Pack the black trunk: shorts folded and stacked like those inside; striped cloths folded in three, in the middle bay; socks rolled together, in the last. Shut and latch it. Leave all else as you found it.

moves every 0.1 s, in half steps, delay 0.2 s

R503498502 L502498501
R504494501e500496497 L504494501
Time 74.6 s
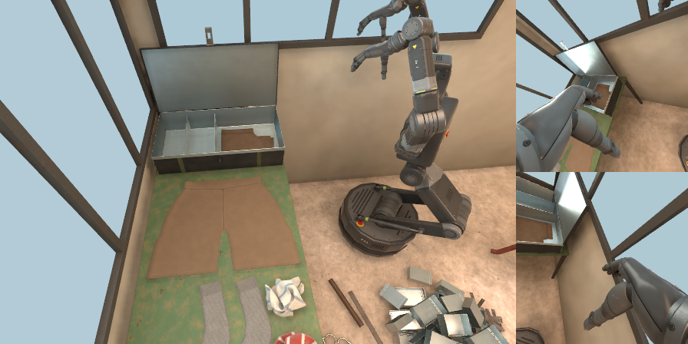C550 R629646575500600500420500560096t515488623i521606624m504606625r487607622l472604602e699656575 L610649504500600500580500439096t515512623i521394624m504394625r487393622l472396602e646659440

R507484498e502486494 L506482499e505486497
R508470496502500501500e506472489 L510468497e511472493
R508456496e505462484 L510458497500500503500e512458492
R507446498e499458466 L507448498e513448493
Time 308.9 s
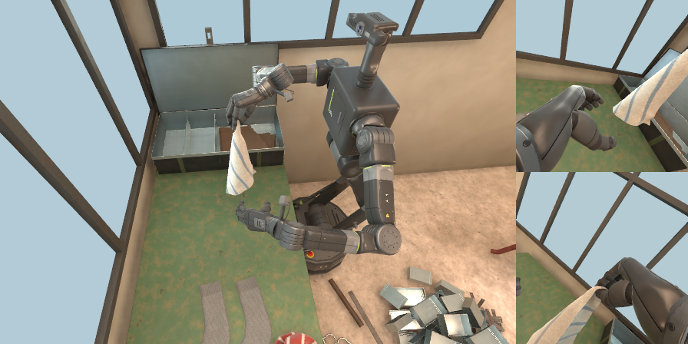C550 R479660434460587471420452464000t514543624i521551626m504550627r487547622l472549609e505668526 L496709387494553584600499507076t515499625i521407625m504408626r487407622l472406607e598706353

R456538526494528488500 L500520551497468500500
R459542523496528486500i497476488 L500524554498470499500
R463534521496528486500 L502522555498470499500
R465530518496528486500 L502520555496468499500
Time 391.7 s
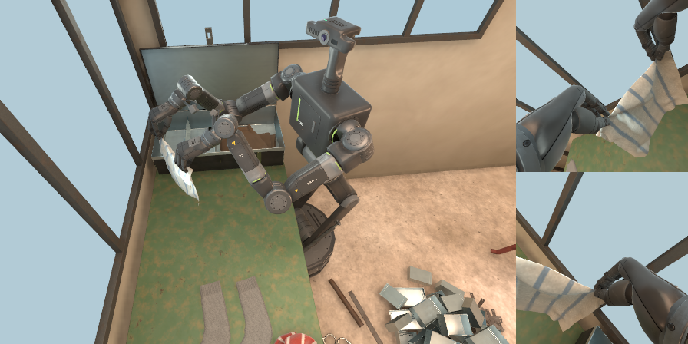C550 R403687455472595486416469456000t516541625i523550626m506550625r487547622l472549610e467707512 L433687416470595492592531524000t517460625i522446627m503450624r487453622l473451609e516703390

B499506423
B499506420
B500505417
B499505420
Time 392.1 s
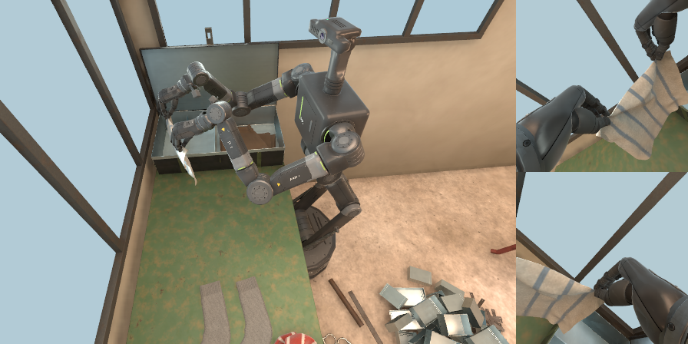C550 R404687487470595492408469474000t516542625i523551626m506550625r487547622l472549610e478707529 L426687443469595498595531504000t517460625i522446627m503450624r487453622l473451609e502703400

B499505422
B499505426
B500505432
Rt504540477 B499504441
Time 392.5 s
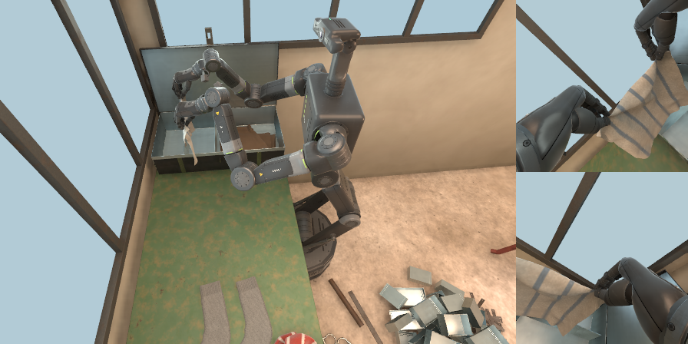C550 R413687521469595499405469496000t516542625i523551626m506550625r487547622l472549610e495707545 L424687473469595505593531483000t517460626i522446627m503450624r487453622l473451609e488703414

B499503452
B499503462
B500502474
B500501488
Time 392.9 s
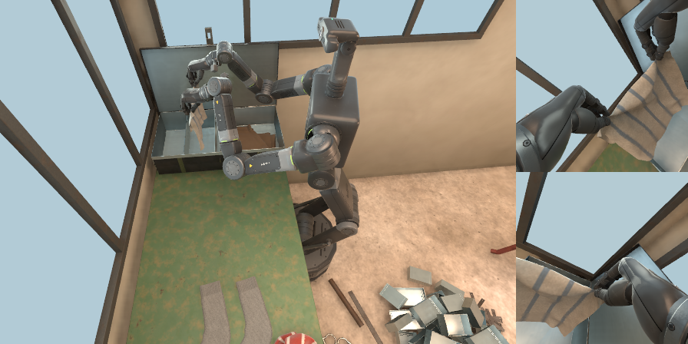C550 R424687544469595504406469511000t516542625i523551626m506550625r487547622l472549610e510707555 L427687494471595510589531468000t518460626i522446627m503450624r487453622l473451609e481703426

hold
hold
hold
hold
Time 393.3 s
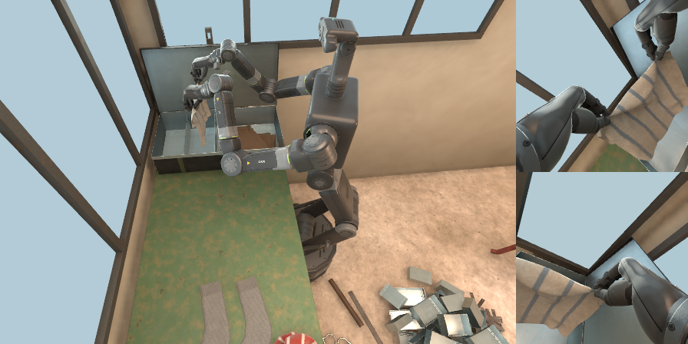C550 R426687548469595505406469514000t516542625i523551626m506550625r487547622l472549610e514707557 L428687498471595511588531465000t518460626i522446627m503450624r487453622l473451609e479703430

hold
hold
hold
hold
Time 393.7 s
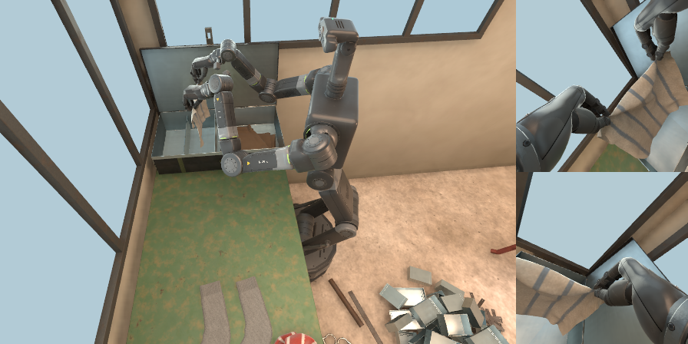C550 R426687548469595505406469514000t516542625i523551626m506550625r487547622l472549610e514707557 L428687498471595511588531465000t518460626i522446627m503450624r487453622l473451609e479703430

hold
hold
hold
hold
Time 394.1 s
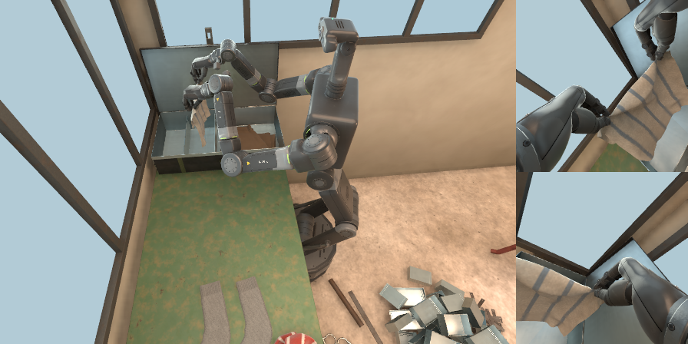C550 R426687548469595505406469514000t516542625i523551626m506550625r487547622l472549610e514707557 L428687498471595511588531465000t518460626i522446627m503450624r487453622l473451609e479703430

hold
hold
hold
hold
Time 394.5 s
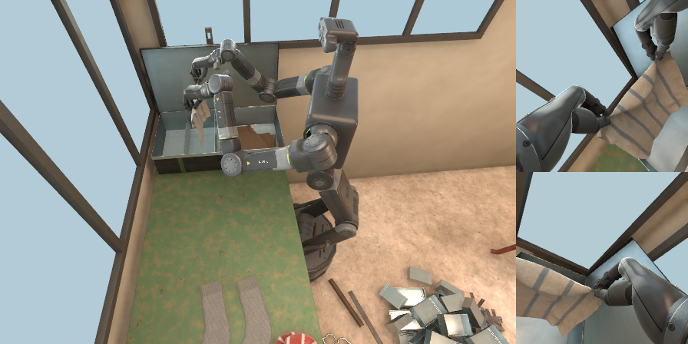C550 R426687548469595505406469514000t516542625i523551626m506550625r487547622l472549610e514707557 L428687498471595511588531465000t518460626i522446627m503450624r487453622l473451609e479703430

hold
hold
hold
hold
hold
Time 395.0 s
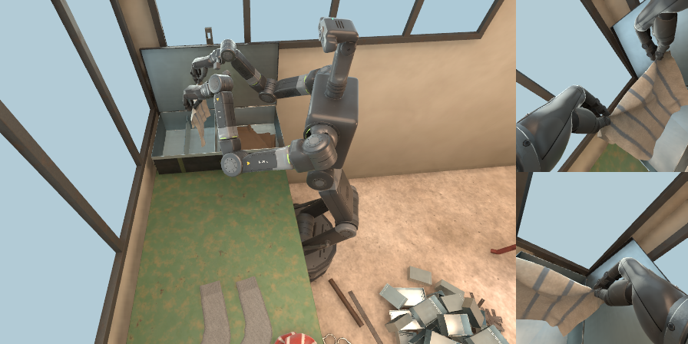C550 R426687548469595505406469514000t516542625i523551626m506550625r487547622l472549610e514707557 L428687498471595511588531465000t518460626i522446627m503450624r487453622l473451609e479703430

hold
hold
hold
hold
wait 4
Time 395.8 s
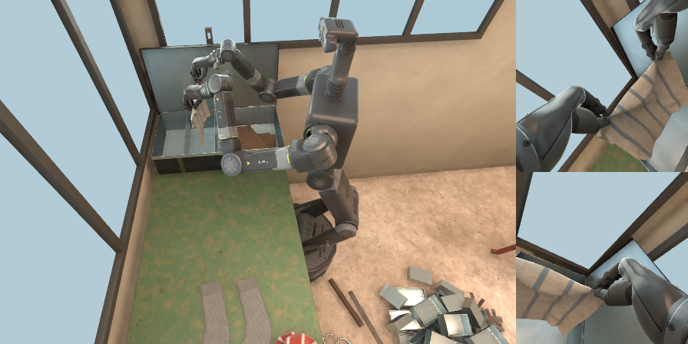C550 R426687548469595505406469514000t516542625i523551626m506550625r487547622l472549610e514707557 L428687498471595511588531465000t518460626i522446627m503450624r487453622l473451609e479703430

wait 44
R489500504500498500500 L492500504e494488495
R474504510 L478504511500498500500e486476492
R457510519500496497500 L465510518500496497500e483466492
R447516522500494497500 L457518522500494497500e486466499
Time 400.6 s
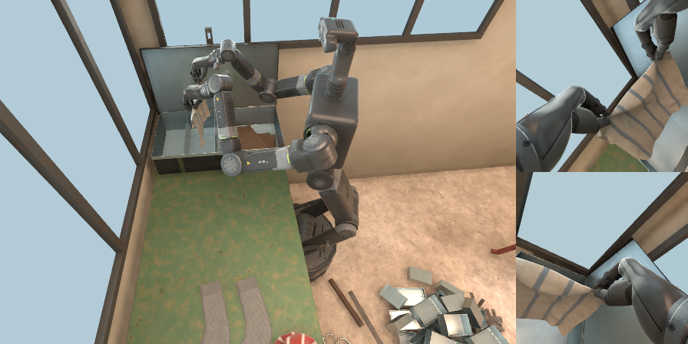C550 R426687548469595505406469514000t516542625i523551626m506549625r487547622l472549610e514706557 L428687499471595511588531465000t518460626i522446627m503450624r487453622l473451609e478703430

R445520520500494497500 L455522521500494497500e492476507
R449526516500494497500 L459528516500494497500
R454530509501494498500 L463530511501494496500
R457534506501496498500 L462534506
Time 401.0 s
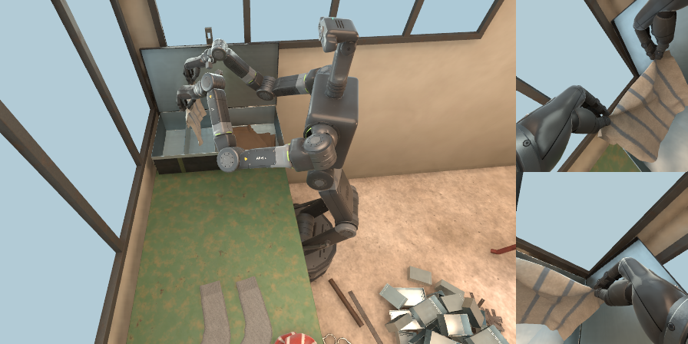C550 R415691552472596503405472511000t516542625i523551626m506550625r487547622l472549610e511702556 L419691503472596509590529468000t518460626i522446627m503450624r487453622l473451609e476697429

R459542500500496497500 L462542500500496497500
R460548499500498497500 L463550499
R468554498500498497500 L473556499500498497500
R480558497500500497500 L483560499498498496500
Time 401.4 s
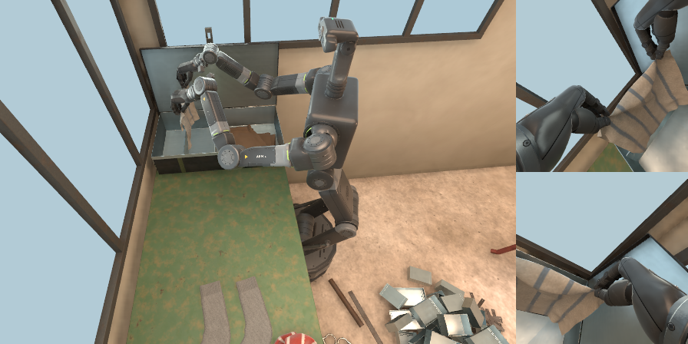C550 R406699554474597502404474507000t516542625i523551626m506550625r487547622l472549610e508699553 L411699505475596508592526471000t518460626i522446627m503450624r487453622l473451609e476697432

R492560497501500496500 L494558498499500494500
R500558497501500496500 L500556500
R503548500 L502550497500500497500
R502536497500500497500 L502536497
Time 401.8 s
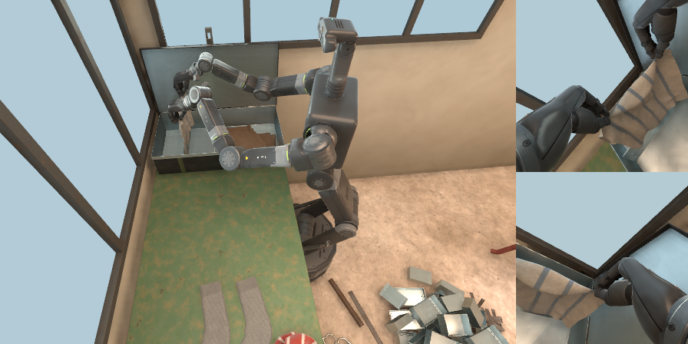C550 R401711554477597501403477507000t516542625i523551626m506550625r487547622l472549610e507700551 L406711505478597507593523472000t518460626i522446627m503450624r487453622l473451609e478700432

R502518497 L501518498500500497500
R502506497
hold
hold
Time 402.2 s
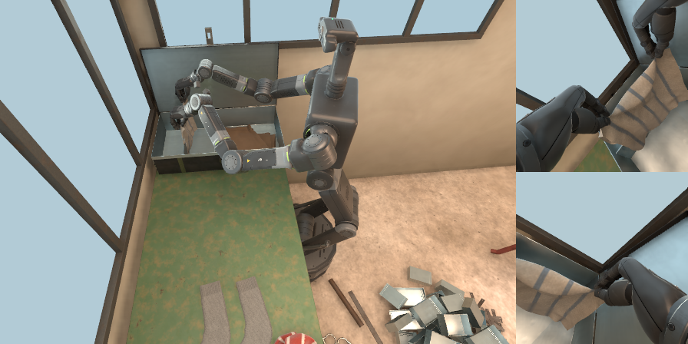C550 R401719554480598501402480506000t516542625i523551626m506550625r487547622l472549610e508703550 L406719505480598506594521472000t518460626i522446627m503450624r487453622l473451609e479704432

hold
hold
hold
hold
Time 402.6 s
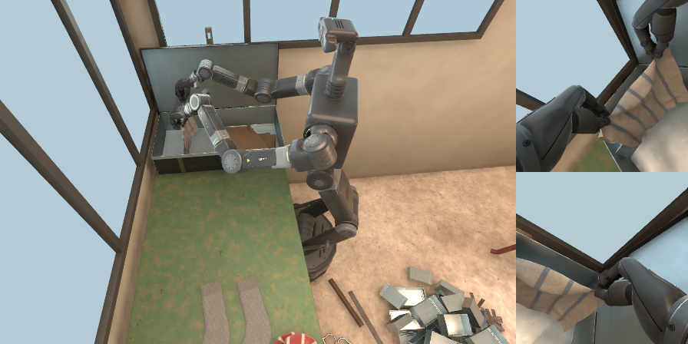C550 R401719554479598501402479506000t516542625i523551626m506550625r487547622l472549610e508703550 L406719505480598506594521472000t518460626i522446627m503450624r487453622l473451609e479703432

L502498497
hold
hold
hold
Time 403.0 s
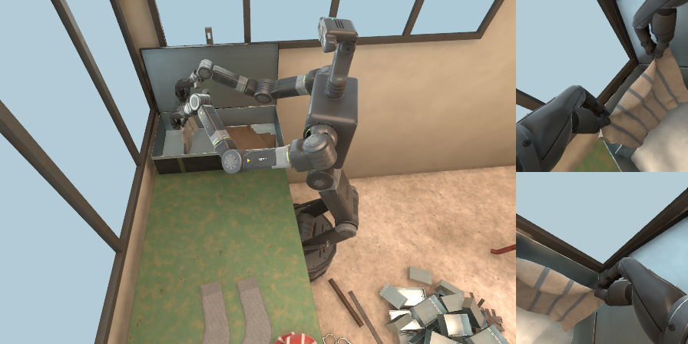C550 R401719554479598501402479506000t516542625i523551626m506550625r487547622l472549610e508703550 L406719505480598506594521472000t518460626i522446627m503450624r487453622l473451609e479703432

hold
hold
hold
hold
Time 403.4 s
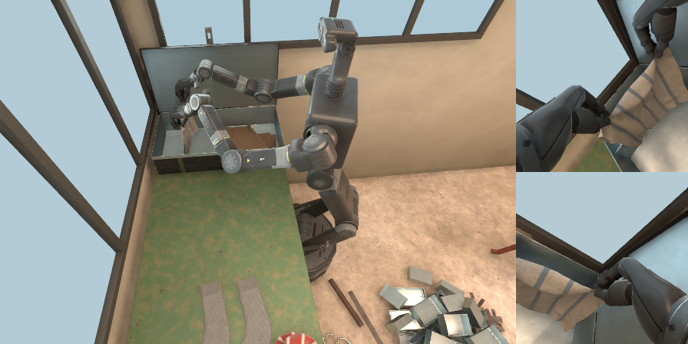C550 R401719554479598501402479506000t516542625i523551626m506550625r487547622l472549610e508703550 L406719505480598506594521472000t518460626i522446627m503450624r487453622l473451609e479704432

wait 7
R508502499 L510502497
R518510499 L518510499
R530520501500500497500 L528520500498500499500
R536524503 L536526503498500496500
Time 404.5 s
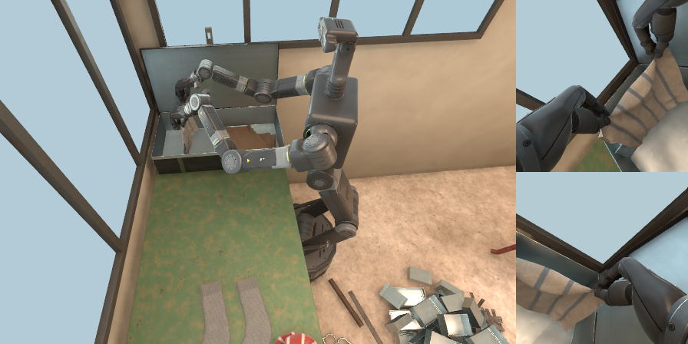C550 R401720554479598501402479506000t516542625i523551626m506550625r487547622l472549610e508703550 L407719505480598506594521472000t518460626i522446627m503450624r487453622l473451609e480704432

R539528503501500496500 L539528503e509520495
R539530503501500496500 L539528503500500497500e509520492
R539530503501500496500 L537530501498500496500
R539530503498500496500 L537532501499500494500
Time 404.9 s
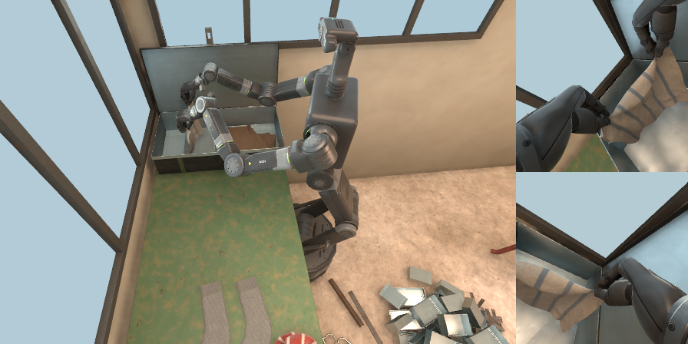C550 R408725555481598501402481506000t516542625i523551626m506550625r487547622l472549610e513710552 L413725506482598505594519472000t518460626i522446627m503450624r487453622l473451609e482708431

R537528501498500496500 L539530503499500494500
R537530501499500494500 L539530503498500496500
R537530501 L537530501498500496500
R537530501501500496500 L537530501499500494500
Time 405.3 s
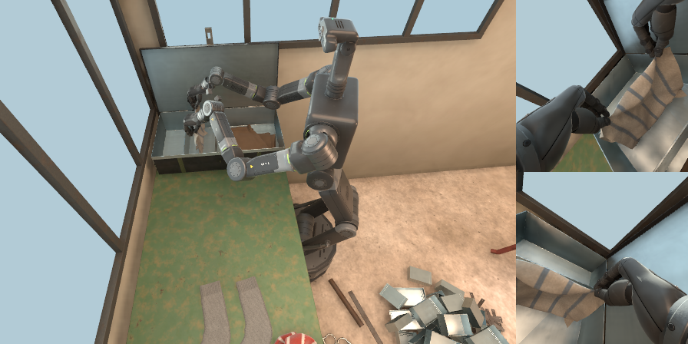C550 R415731556484599501402484506000t516542625i523551626m506550625r487547622l472549610e519716555 L421732507485599505595516472000t518460626i522446627m503450624r487453622l473451609e484713430

R536530503499500494500 L536530500499500494500
R534532502499500494500 L534532502498500496500
R533532501499500494500 L534534502498500496500
R533534501499500494500 L533534503499500494500
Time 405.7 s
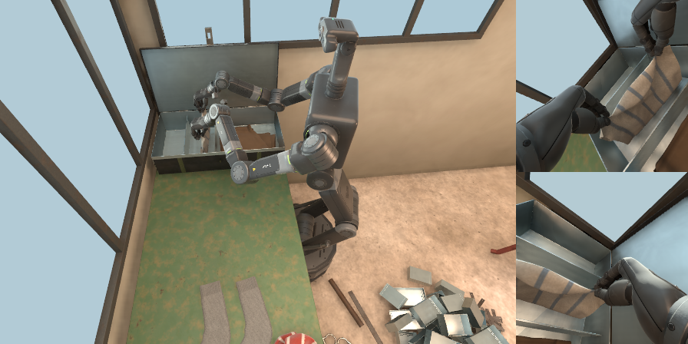C550 R423738557487599501401487506000t516542625i523551626m506550625r487547622l472549610e526722556 L428738508488599504595513471000t518460626i522446627m503450624r487453622l473451609e488718429

R532534502499500494500 L532534502499500494500
R532536502501500496500 L530534501498500496500
R524528501501500496500 L526528500498500496500
R518520499 L518520499
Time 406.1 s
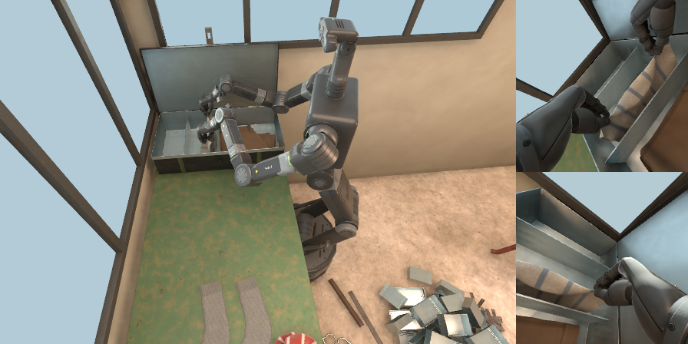C550 R429746558491600500401491507000t516542625i523551626m506550625r487547622l472549610e531726557 L435746508491600503595509472000t518460626i522446627m503450624r487453622l473451609e491722429

R510510497 L510510497
L504502498
hold
L501498498
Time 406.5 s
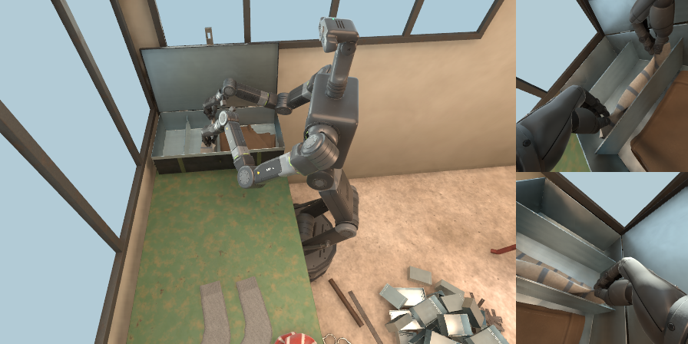C550 R433751558493600500400493507000t516542625i523551626m506550625r487547622l472549610e535728558 L439751509493600502596507471000t518460626i522446627m503450624r487453622l473451609e493724429

R501496498
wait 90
R500500497 L500500497
R500504497501500498500 L498504496
R497510498 L497510498500500497500
R495512496500500497500 L495514496
